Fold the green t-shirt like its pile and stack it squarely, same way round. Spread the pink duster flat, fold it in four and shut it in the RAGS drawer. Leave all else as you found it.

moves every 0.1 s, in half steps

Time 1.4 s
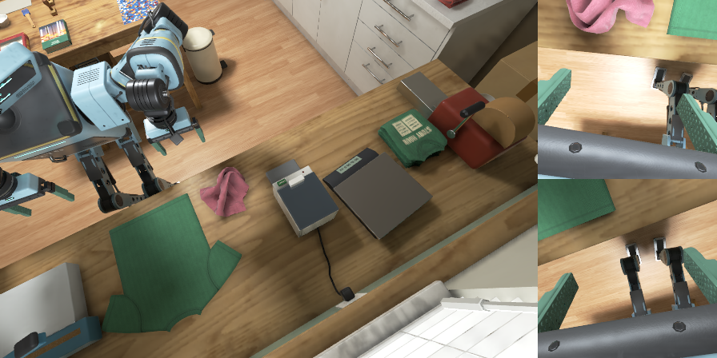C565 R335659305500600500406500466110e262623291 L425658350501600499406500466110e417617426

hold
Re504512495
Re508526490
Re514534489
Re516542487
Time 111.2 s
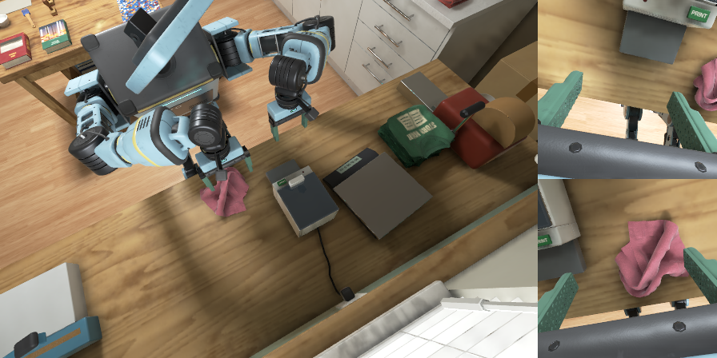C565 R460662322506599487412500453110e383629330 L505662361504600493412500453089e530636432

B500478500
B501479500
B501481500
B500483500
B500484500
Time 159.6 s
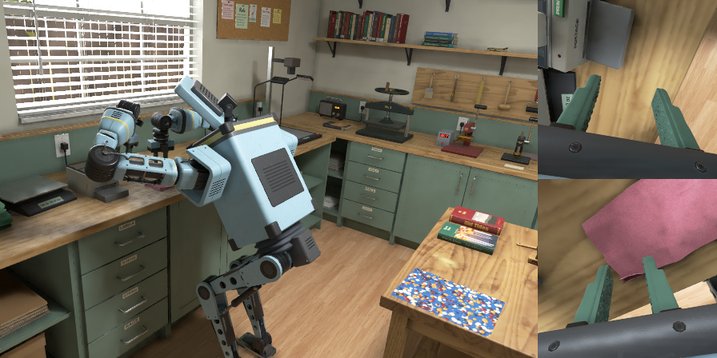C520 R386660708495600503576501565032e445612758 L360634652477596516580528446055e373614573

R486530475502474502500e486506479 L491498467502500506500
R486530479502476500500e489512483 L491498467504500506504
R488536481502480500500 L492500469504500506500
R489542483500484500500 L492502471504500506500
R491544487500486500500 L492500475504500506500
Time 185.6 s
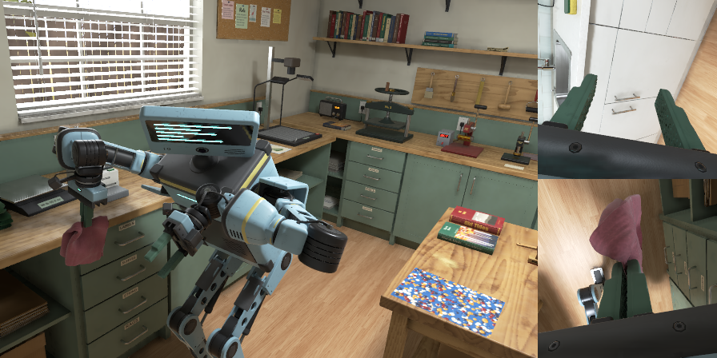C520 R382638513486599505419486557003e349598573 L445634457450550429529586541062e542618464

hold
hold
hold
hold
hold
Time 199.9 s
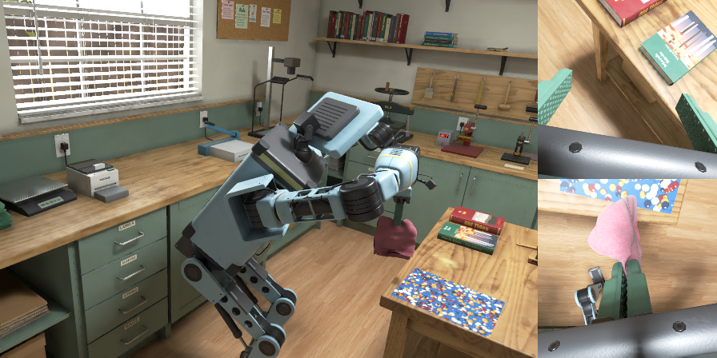C520 R613638547500599485476486404003e568598495 L654628649570571509512500401109e599612716

L481554485500508498500e495518512
L477560484500508498500e497520510
L477566482500510498500e497522510
L474568480500510498500
L474568480500510498500
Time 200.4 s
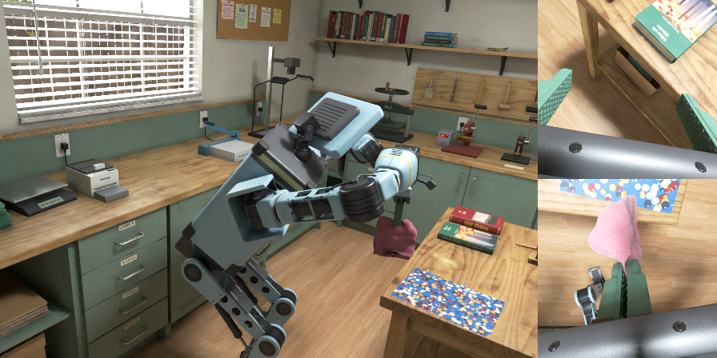C520 R613638547500599485476486404003e568598495 L648645644572570503504500400109e598617719

L474570480500512498500
L474570480498512498500
L474568480498510498500
L477566482500510498500e504524500
L477562482500510498500
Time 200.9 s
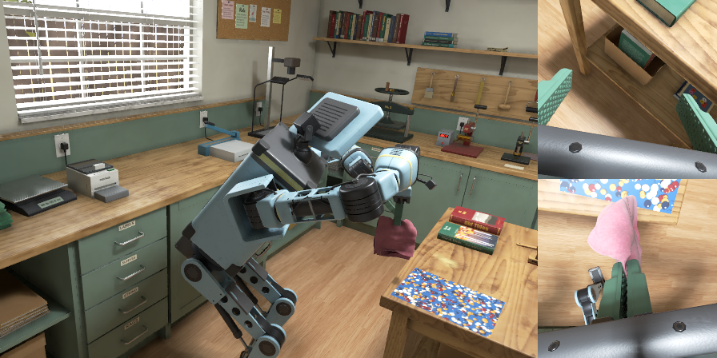C520 R613638547500599485476486404003e568598495 L641664639573568495493499400109e599626719

L479556484500508498500
L481552485500508498500
L485544487500508500500
L491526493
hold
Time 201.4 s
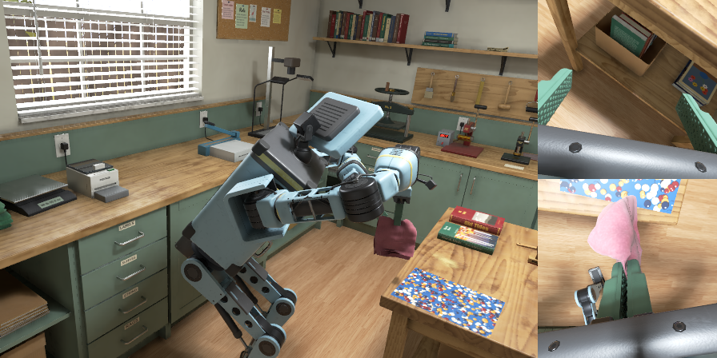C520 R613638547500599485476486404003e568598495 L637676635573567490487500401109e600632718

hold
hold
hold
R507496508 L510486497500502498500
R513492515 L522472494500504498500
R518488519500500498500 L529464492500504500500
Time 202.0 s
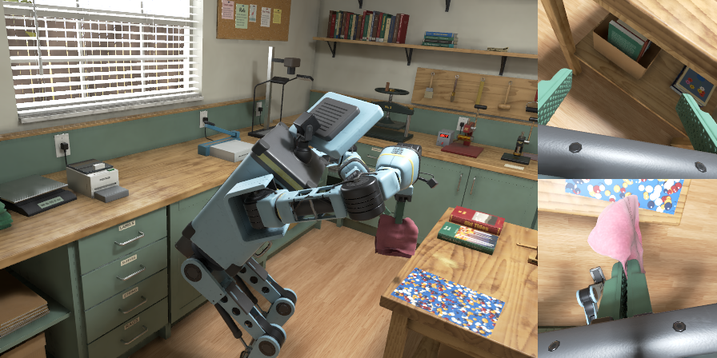C520 R615637549500599486476486404003e570598496 L640672635574567489485500401109e600631718

R520488521 L533460489500504500500e504474494
R522488520502498498500 L537456487500506500500e504474494
R524488522 L541454485500506500500e505476492
R526486524502500498500 L543454483500506500500e507480491
R528486526 L545454480500506498500e509476487
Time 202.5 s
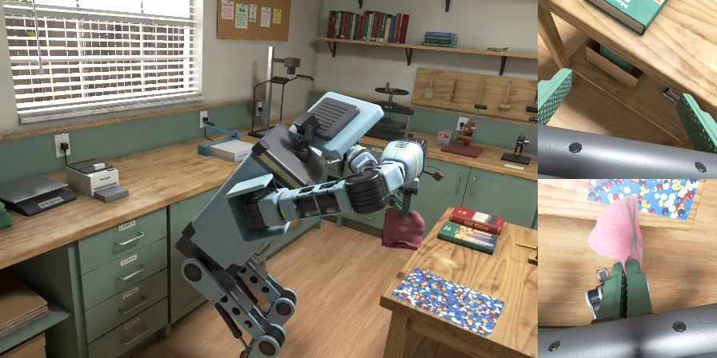C520 R622633555501599487476487404003e573596504 L650660631573567485480500402109e601624716

R528490526502500498500 L546456478500508498500e511480483
R528490526 L548454478500510498500
R528490526500498498500 L546456476500510498500
R528490526 L546456474500510498500
R528492526502500498500 L546458474498510496500
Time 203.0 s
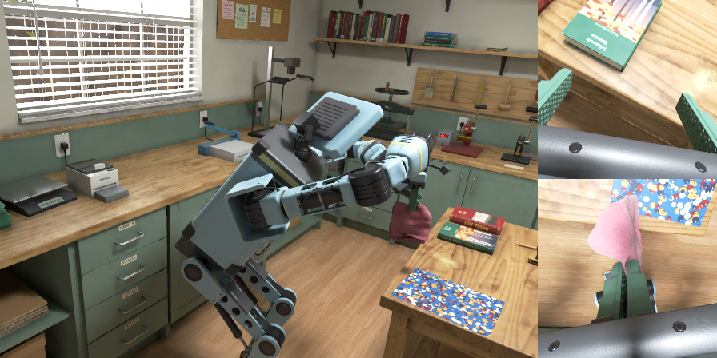C520 R630631562503599487476488404003e577595514 L663648624572566478471500404109e605620711

R528492524502500498500 L544464474498510496500
R526494522 L544466476500508498500
R526494520500500498500 L540468477500508498500e512482475
R523496516 L536474477500508498500
R517496515 L531478482500506498500
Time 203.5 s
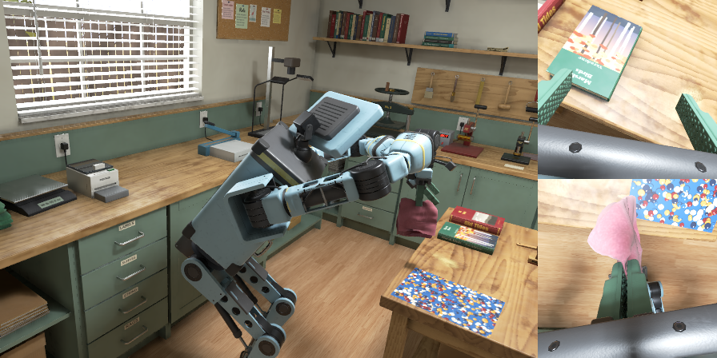C520 R636629568504599488475489404003e580594523 L674639618572564472464500407109e608616705

R511498509 L517488489
hold
hold
hold
hold
